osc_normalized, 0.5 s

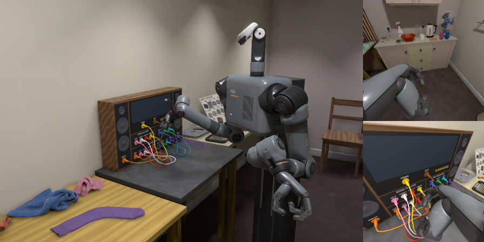R 318 -508 236, 54 -7 -84, -34 -93 -13, 10, tips 17 27 107, 26 65 109, 6 44 75, -13 40 67. L 315 497 212, 50 23 -84, 60 -79 13, 11, tips 18 -27 108, 26 -65 109, 6 -44 75, -13 -40 67. Base. Camera 917 1051 702, -41 -88 -25, -91 42 -1

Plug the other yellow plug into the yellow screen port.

done
